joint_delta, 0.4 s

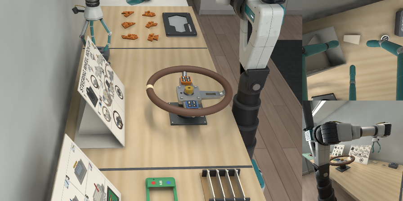R joints 93 34 -85 59 -92 96 -19, 675 -213 173, 0 0 -100, -72 -70 0, 73, tips 0 -43 199, 37 22 199, -37 21 199. Torso joints 380. Base. Camera 568 1324 957, -8 -81 -58, -100 8 2

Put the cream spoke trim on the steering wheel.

R429498487493475421496499t500499500i500500500m500500500 B500500500
